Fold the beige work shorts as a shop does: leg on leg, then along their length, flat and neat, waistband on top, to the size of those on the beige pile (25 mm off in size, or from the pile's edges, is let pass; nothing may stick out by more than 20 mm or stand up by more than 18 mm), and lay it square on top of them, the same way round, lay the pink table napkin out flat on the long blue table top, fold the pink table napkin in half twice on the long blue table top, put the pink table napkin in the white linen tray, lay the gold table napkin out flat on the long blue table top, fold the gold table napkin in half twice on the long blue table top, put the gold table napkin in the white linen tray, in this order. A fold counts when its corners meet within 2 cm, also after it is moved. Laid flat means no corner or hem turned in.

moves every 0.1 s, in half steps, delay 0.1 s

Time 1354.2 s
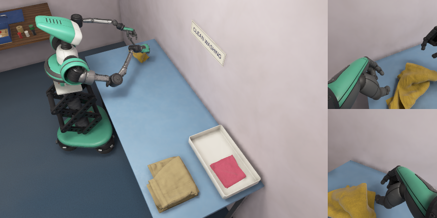C551 R464850706500588548587477543020t514523625i515571625m506543574r490540566l478539560e412834595 L435852751533586462408520467020t515478625i515429626m506457574r490460566l478461559e315803746

R508504503502498498500 L500506506
R508504503 L500504506498504498500
R510504501502500498500 L500504504
R510504503 L500506504498504498500
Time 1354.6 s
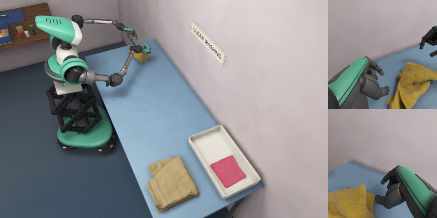C551 R466851707501587549586475544020t514523625i515571625m506543574r490540566l478539560e412834596 L435853752532585459407520469020t515478625i515429626m506457574r490460566l478461559e315805746

R510504503502498498500 L500506504
R508504503 L500506504498504498500
R510504501502500498500 L500506504496504498500
R508504503502500498500 L500506506496504498500
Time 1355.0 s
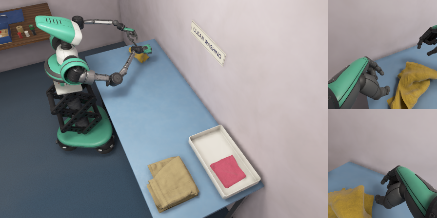C551 R468852707501587550586473544020t514523625i515571625m506543574r490540566l478539560e412834596 L435855753532584457407521471020t515478625i515429626m506457574r490460566l478461559e316807745

R508504503502498498500 L500506506498504498500
R508504503502498498500 L500506504498504498500
R510504503 L500506504498504498500
R510506503502500498500 L500506504498504498500
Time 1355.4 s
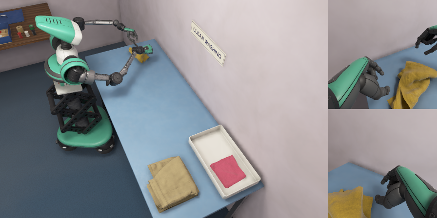C551 R470853708502586551585471545020t514523625i515571625m506543574r490540566l478539560e412833597 L435856754532583454406521473020t515478625i515429626m506457574r490460566l478461559e318810745

R508504503504498498500 L500506504498504498500
R508506501 L500506504496504498500
R510504503502498498500 L500506504496504498500
R510504503502498498500 L500506504498504498500
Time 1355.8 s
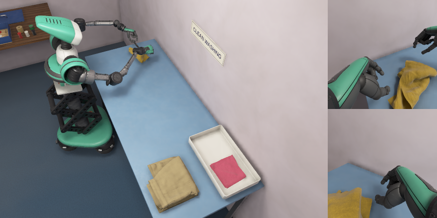C551 R472855709502585552584470545020t514523625i515571625m506543574r490540566l478539560e411833598 L435857754532581451406522475020t515478625i515429626m506457574r490460566l478461559e319812744

R508506503504500498500 L500508504498506498500
R508506503504500498500 L500508504496506496500
R508508503502498496500 L500508504496506496500
R508506503502498496500 L500508504496506498500
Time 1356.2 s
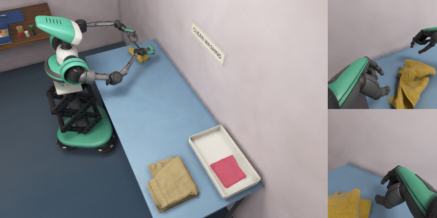C551 R474856710503584554583468545020t514523625i515571625m506543574r490540566l478539560e411833599 L435859755531579448405523479020t515478625i515429626m506457574r490460566l478461559e322814743

R506506502504498498500 L500506504496506498500
R506506502504498498500 L500508502496506498500
R506508502 L500510502498504498500
R504510504502498498500 L502510500498504498500
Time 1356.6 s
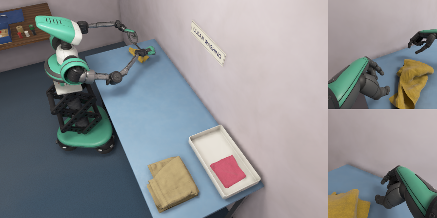C551 R476857711505583556582465546020t514523625i515571625m506543574r490540566l478539560e411833600 L435861756530577444405524482020t515478625i515429626m506457574r490460566l478461559e325816742

R504510502 L500510502496504498500
R504510500502498498500 L500510502496504498500
R504510502 L498510500498504498500
R502510504502500498500 L498510498
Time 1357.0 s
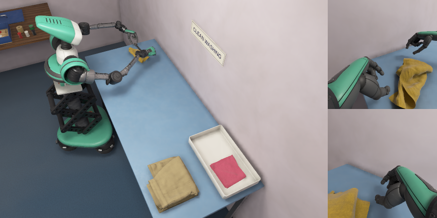C551 R477860711505582557581463546020t514523625i515571625m506543574r490540566l478539560e411833600 L436863756530576442405525484020t515478625i515429626m506457574r490460566l478461559e328818740

R500510504 L500510498
R498510504 L500508500
R500510504 L500508500
R500510504 L500508498
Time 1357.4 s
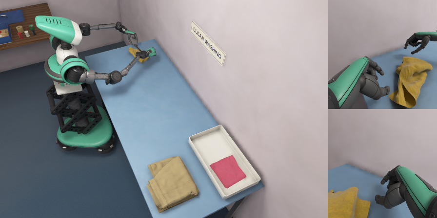C551 R478862712506582557580462546020t514523625i515571625m506543574r490540566l478539560e410833602 L436865756529575441404525485020t515478625i515429626m506457574r490460566l478461559e330819739

R500508506 L500508498
R500508506 L500508498
R498508506 L500508498
R496508506 L500508498
